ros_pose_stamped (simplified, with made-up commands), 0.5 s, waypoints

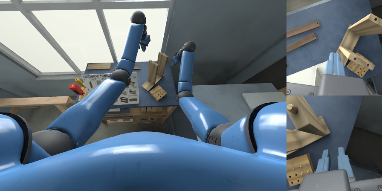R 700 -284 1083, 35 10 -93, 47 -88 8, 18. L 729 -33 1214, 28 -15 -95, -49 -87 -1, 0. Base. Head -2 62. Camera 94 -2 1677, 47 -2 -88, -4 -100 0
right_pose: {position: {x: 0.6998, y: -0.2841, z: 1.0834}, orientation: {x: -0.951, y: -0.246, z: -0.188, w: 0.007}}
right_gripper: {position: 0.0180}
left_pose: {position: {x: 0.7295, y: -0.0327, z: 1.2141}, orientation: {x: 0.955, y: -0.249, z: 0.156, w: 0.036}}
left_gripper: {position: 0.0000}
base: {forward: 0.0000, left: 0.0000, turn_left: 0.000}
head: {pan: -0.040, tilt: 1.082}

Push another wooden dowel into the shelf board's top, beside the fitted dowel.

right_pose: {position: {x: 0.5624, y: -0.2337, z: 0.9600}, orientation: {x: -0.943, y: -0.302, z: -0.134, w: 0.032}}
left_pose: {position: {x: 0.7301, y: -0.0335, z: 1.2133}, orientation: {x: 0.955, y: -0.249, z: 0.156, w: 0.036}}
left_gripper: {position: 0.0001}
base: {forward: 0.0001, left: -0.0002, turn_left: 0.000}
